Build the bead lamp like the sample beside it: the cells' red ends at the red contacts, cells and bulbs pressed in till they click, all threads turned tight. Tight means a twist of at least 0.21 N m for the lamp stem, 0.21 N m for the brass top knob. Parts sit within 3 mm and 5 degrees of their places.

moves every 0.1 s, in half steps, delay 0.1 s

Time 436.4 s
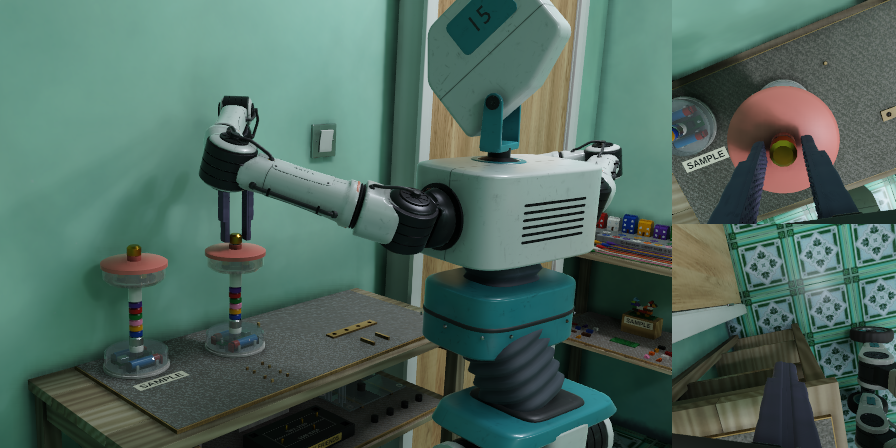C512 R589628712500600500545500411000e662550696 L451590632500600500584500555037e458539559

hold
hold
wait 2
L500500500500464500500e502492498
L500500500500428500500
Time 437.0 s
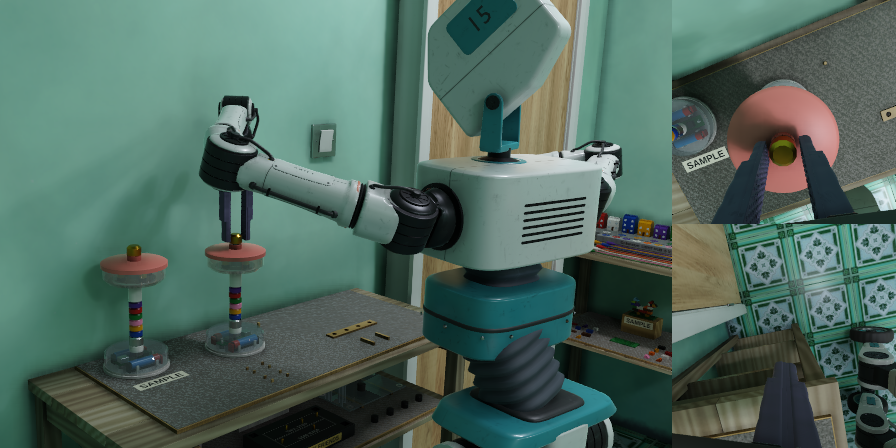C512 R589628712500600500545500411000e662550696 L451590632500600500582500558033e458539559

L500500500500406500500
L500502500500396500500
L500502500500390500500e504488496
L500500500500388500500
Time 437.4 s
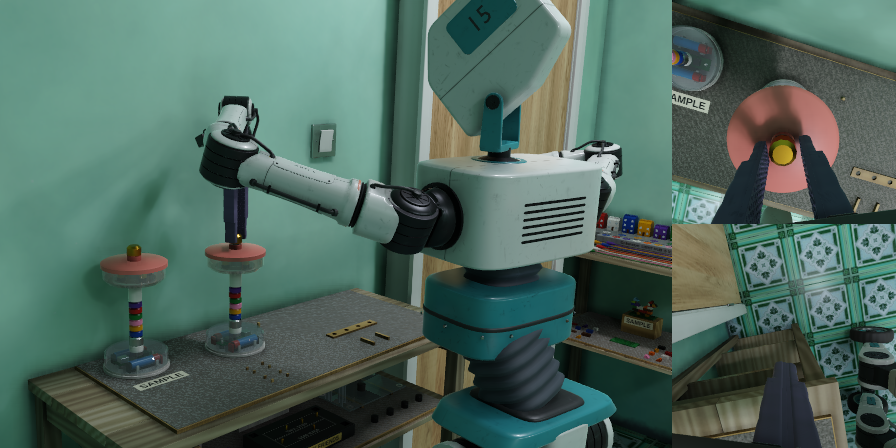C512 R589628712500600500545500411000e662550696 L451590632500600500522500598033e458537559

L500498500500390500500
L500500500500390500500
L500500500500388500500e504490496
L500500500500388500500
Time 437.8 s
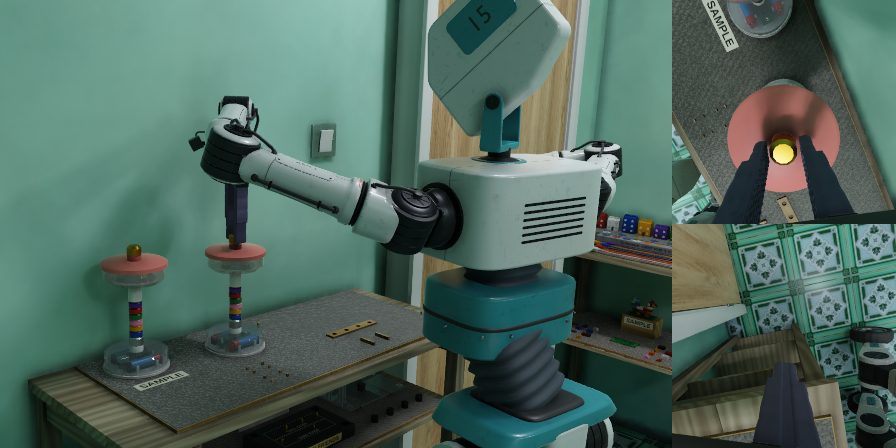C512 R589628712500600500545500411000e662550696 L451590632500600500441500580033e459535559

L500500500502390500500
L500500500502390500500e504488496
L500500498500388500500
L500500500500388500500
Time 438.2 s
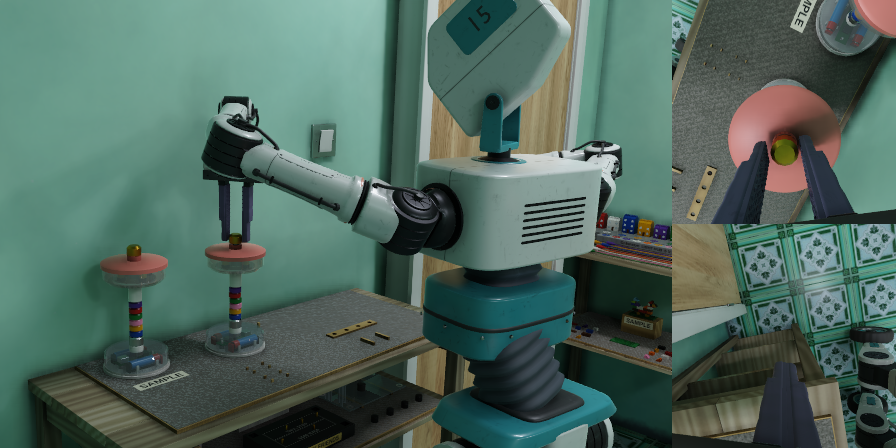C512 R589628712500600500545500411000e662550696 L451590632500600500400500508033e459533558

L500500500500390500500
L498500500500390500500e506486500
L500500500500390500500
L500500500500390500500
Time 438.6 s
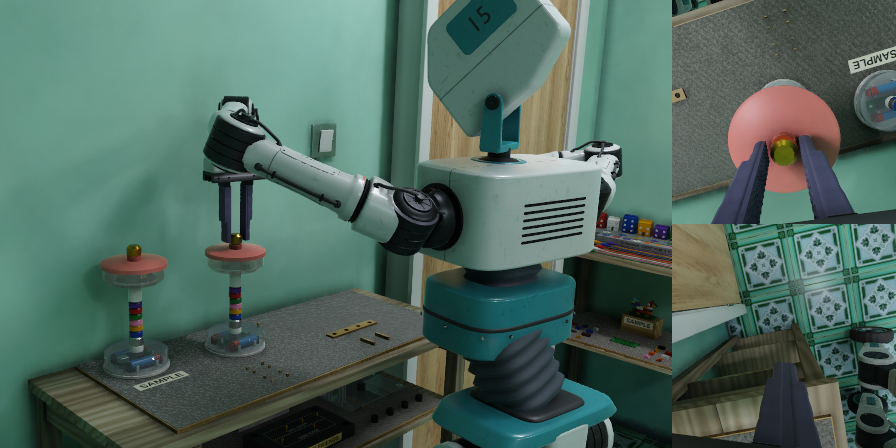C512 R589628712500600500545500411000e662550696 L451590632500600500428500431033e460531558

L500500500500388500500
L500500500500388500500e506484502
L500500500500390500500
L500498500500390500500
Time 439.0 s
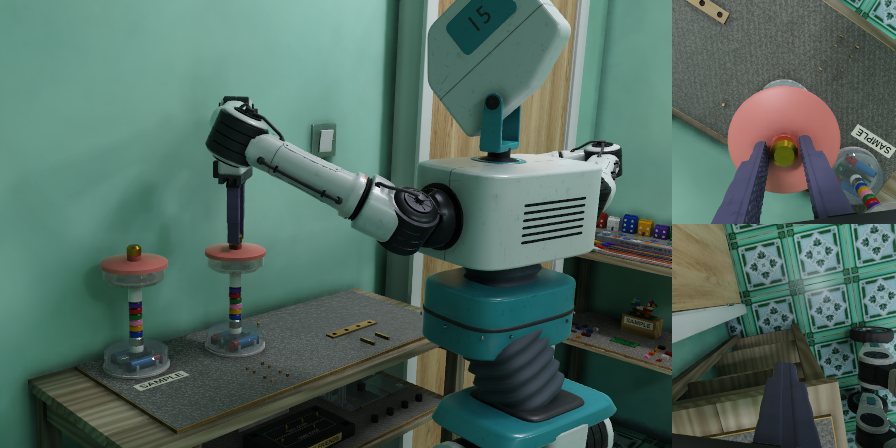C512 R589628712500600500545500411000e662550696 L451590632500600500505500400033e461528558

L500500500500388500500
L500500500500390500500e508484502
L500500500500402500500
L500500500500418500467
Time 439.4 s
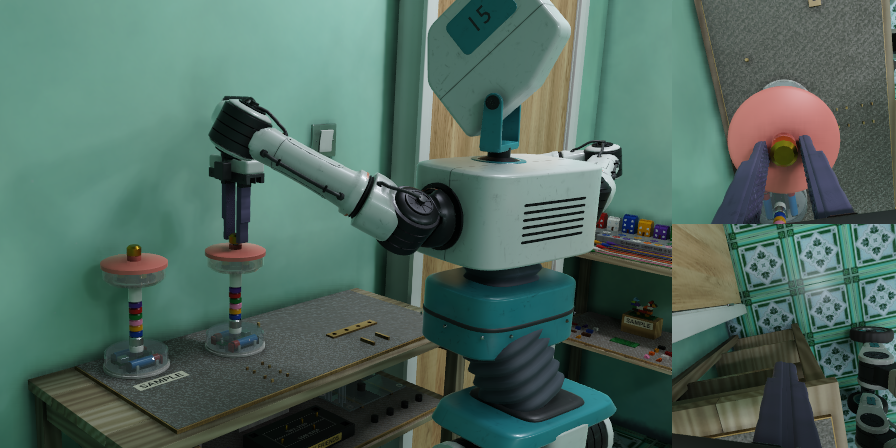C512 R589628712500600500545500411000e662550696 L451590632500600500577500436033e463525558

L500500500500452500500
L500500500500484500500
hold
hold
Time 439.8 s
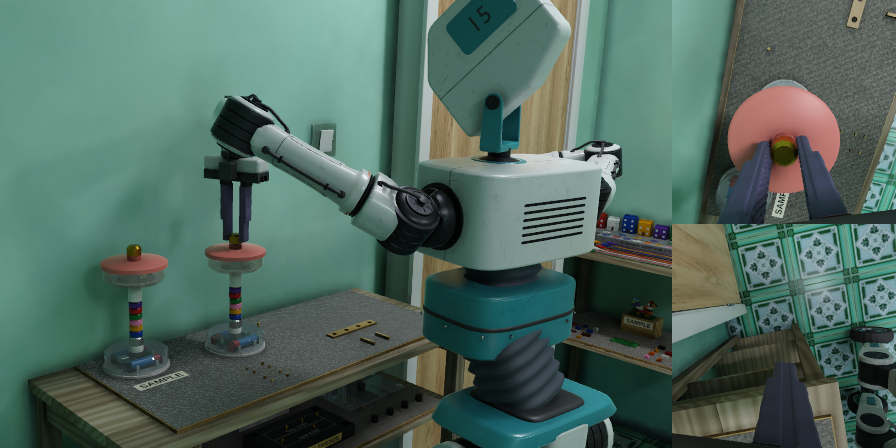C512 R589628712500600500545500411000e662550696 L451590632500600500593500462027e464524558

hold
hold
hold
L500502500500534500500
L500502500500572500500
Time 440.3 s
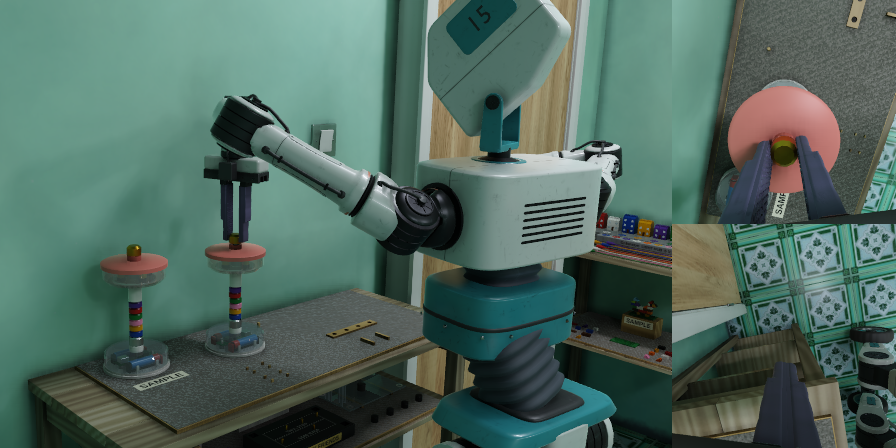C512 R589628712500600500545500411000e662550696 L451590632500600500591500459026e464524558

L500502500500592500500e494510502
L500502500500604500500
L500502500500610500500
L500502500500610500500
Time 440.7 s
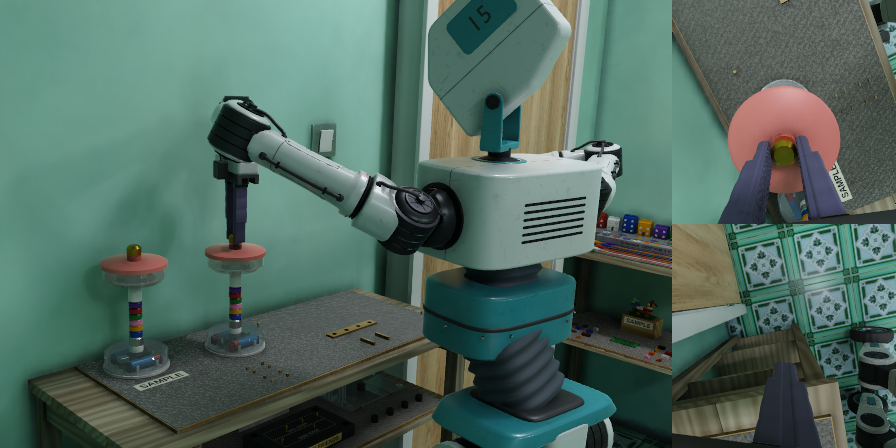C512 R589628712500600500545500411000e662550696 L451590632500600500540500408026e462526558

L500502500500608500500e496508500
L500502502500608500500
L500502502500610500500
L500504502500610500500
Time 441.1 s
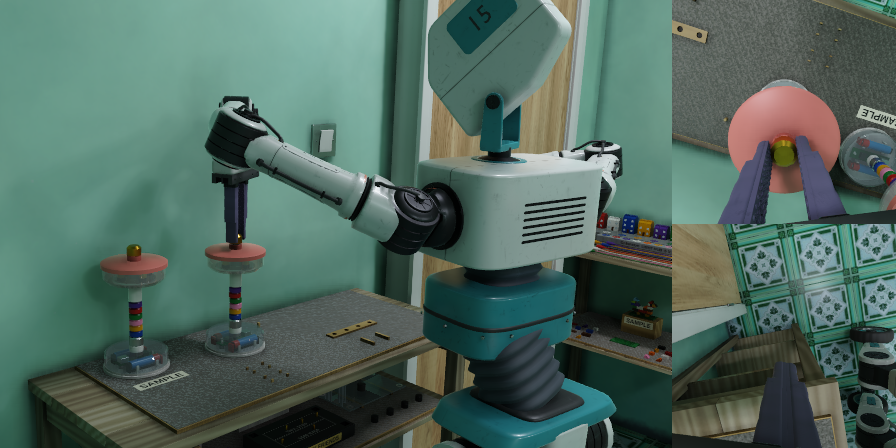C512 R589628712500600500545500411000e662550696 L451590632500600500459500409026e461529558

L500504502500610500500
L500504502500610500500e498506500
L500504502500610500500
L500504502500610500500
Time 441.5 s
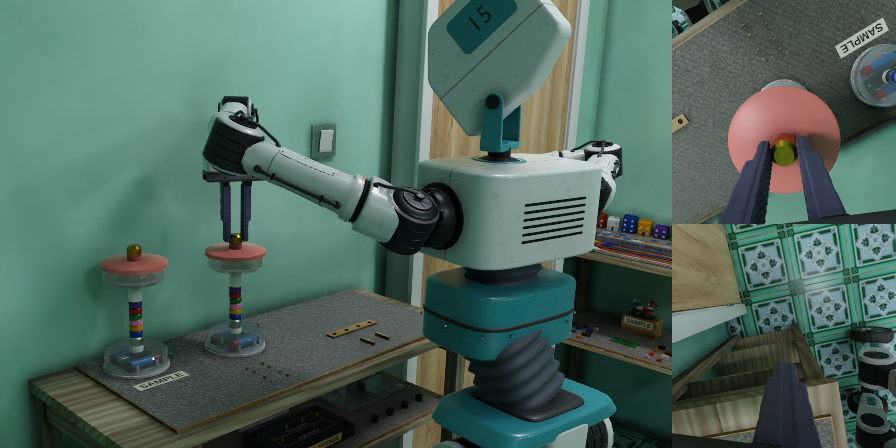C512 R589628712500600500545500411000e662550696 L451590632500600500405500470026e460532558

L500504502500610500500
L500504502500610500500
L500504502500610500500e498506500
L502504502500610500500
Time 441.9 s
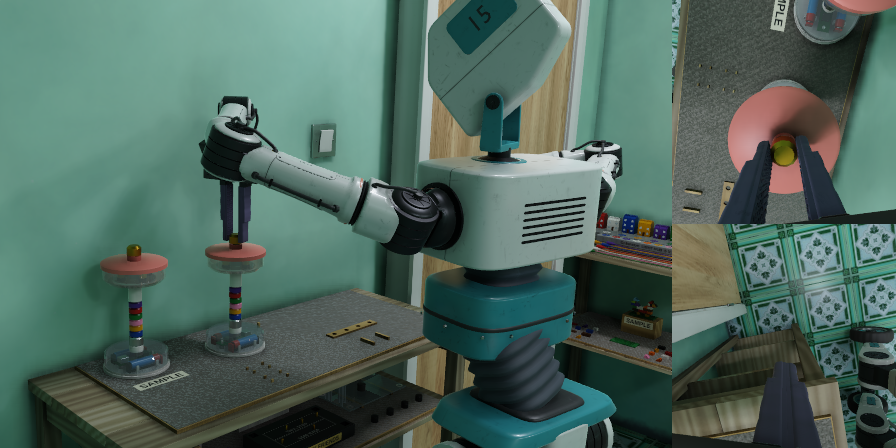C512 R589628712500600500545500411000e662550696 L451590632500600500414500551026e459534558

L502504502500610500500
L502504502500610500500
L502504502500610500500e498506500
L502504502500610500500
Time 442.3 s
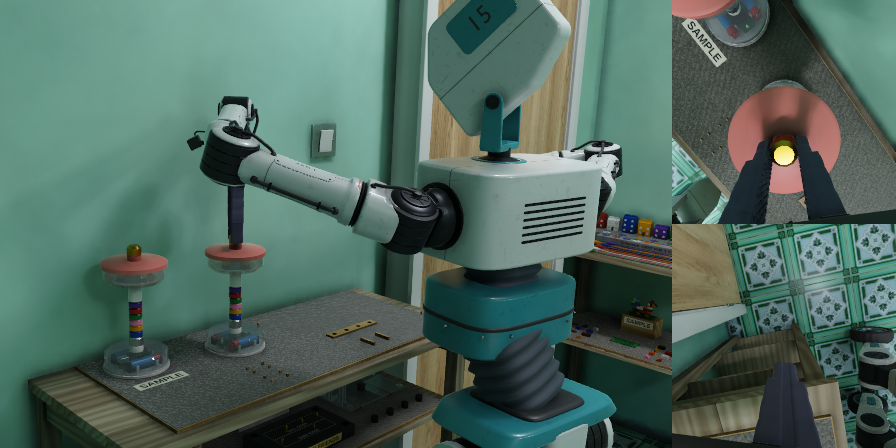C512 R589628712500600500545500411000e662550696 L451590632500600500480500598026e458536559

L502504502500610500500
L502504502500608500500
L502504500500598500500e500502498
L502504500500582498510
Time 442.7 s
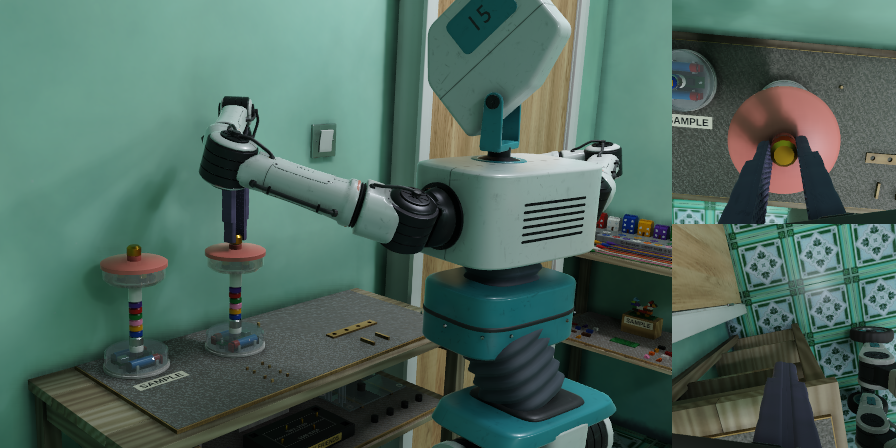C512 R589628712500600500545500411000e662550696 L450590632500600500558500581026e458538559

L502502500500548500507
L502502500500516500500
hold
L502500500
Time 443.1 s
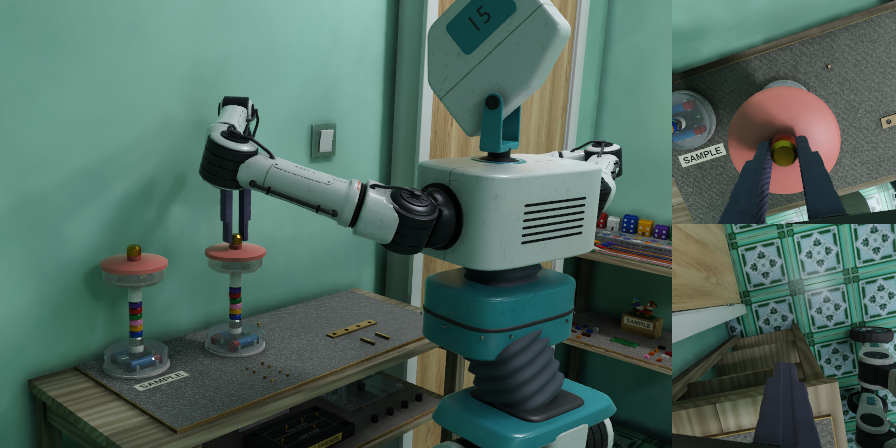C512 R589628712500600500545500411000e662550696 L451591632500600500580500560034e458538559

L500500500500500500500
hold
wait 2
L500500500500466500500
L500500500500428500500
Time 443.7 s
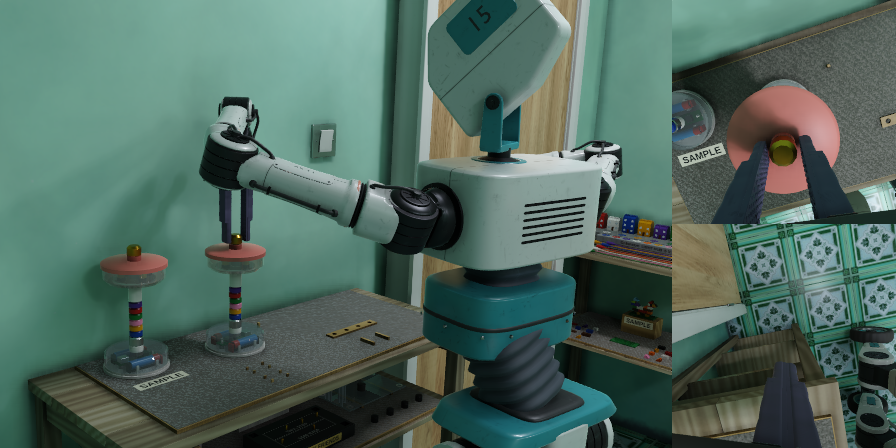C512 R589628712500600500545500411000e662550696 L451591632500600500578500563033e458538559

L500498502500408500500
L500500502500398500500
L500500500500392500500e504488496
L500500500500390500500
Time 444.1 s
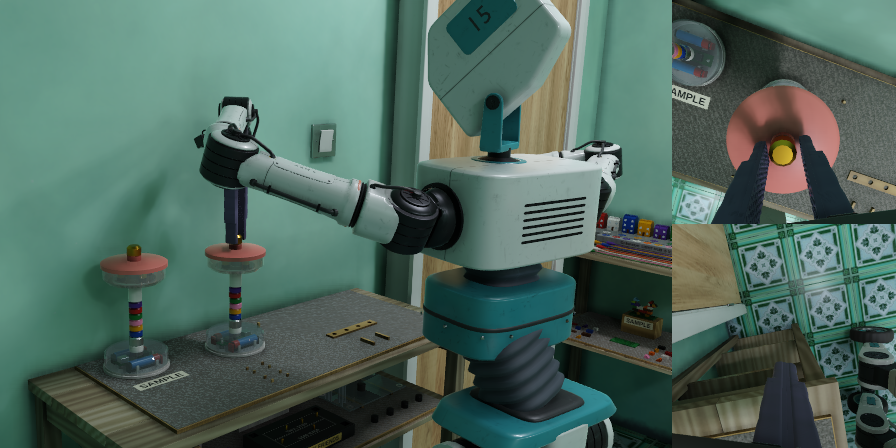C512 R589628712500600500545500411000e662550696 L451591632500600499517500599033e458538559

L500498500502390500500
L500500500500392500500
L500500500500392500500e504488498
L500500500500392500500
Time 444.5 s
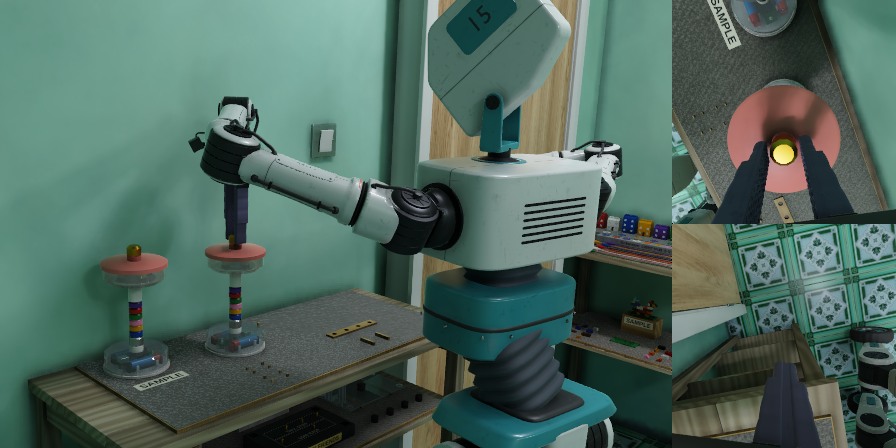C512 R589628712500600500545500411000e662550696 L451591632500600500438500578033e459536559

L500500500500392500500
L500500500500390500500
L500500500500390500500e504488496
L500500500500392500500
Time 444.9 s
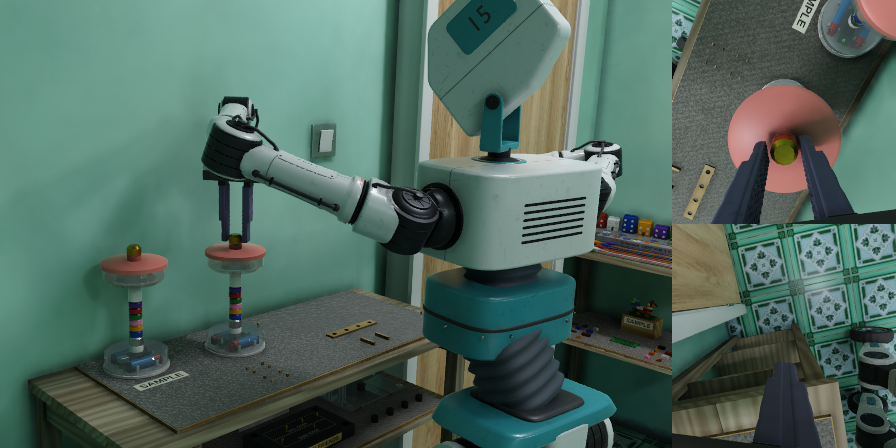C512 R589628712500600500545500411000e662550696 L451591632500600500400500506033e459534558

L500500500500392500500
L500500500500392500500e506488498
L500500500500390502500
L500500500500390502500
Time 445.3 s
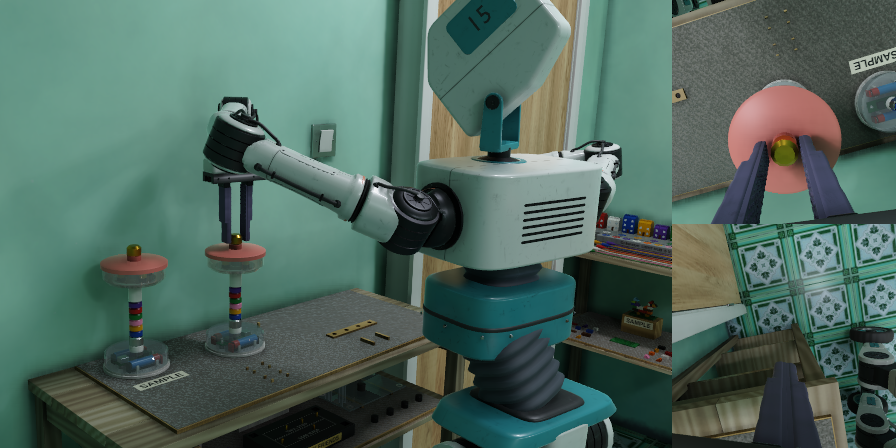C512 R589628712500600500545500411000e662550696 L451591632500600500428500430033e460531558

L500500500500392500500
L500500500500392500500e506484500
L500500500500392500500
L500500500500392500500
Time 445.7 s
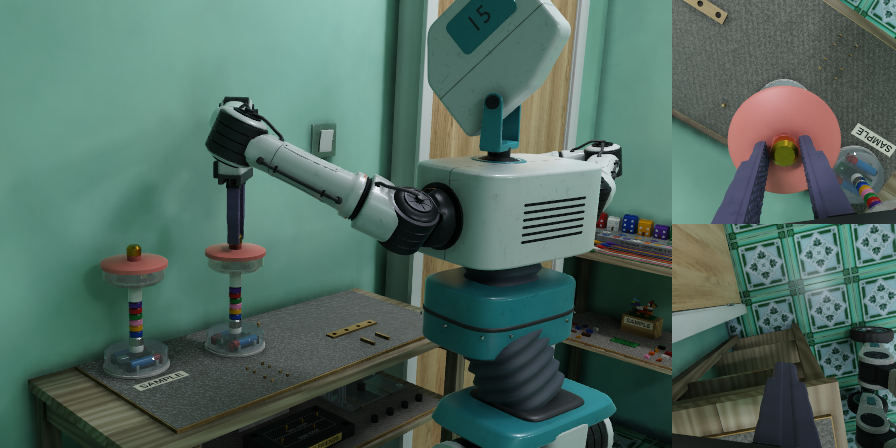C512 R589628712500600500545500411000e662550696 L451591632500600500503500400033e461528558

L500500500500390500500
L500500500500392500500e508484500
L500500500500404500500
L500500500500420500467
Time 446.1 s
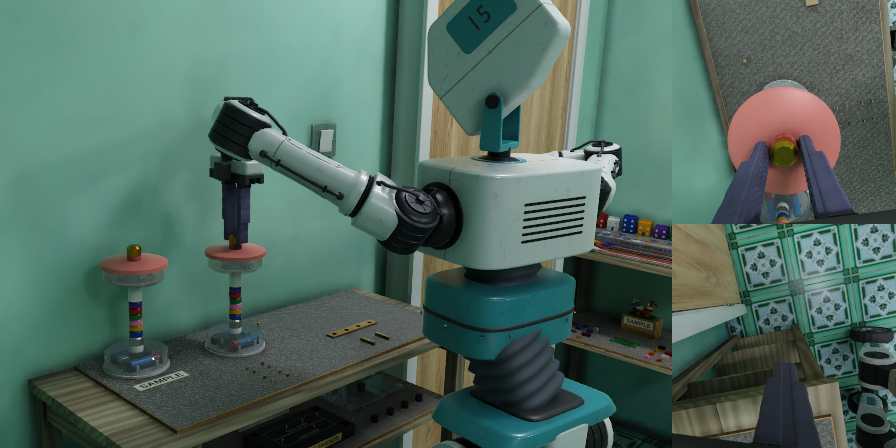C512 R589628712500600500545500411000e662550696 L451591632500600500575500434033e463525558

L500500500500452500500
L500500500500484500500
hold
hold
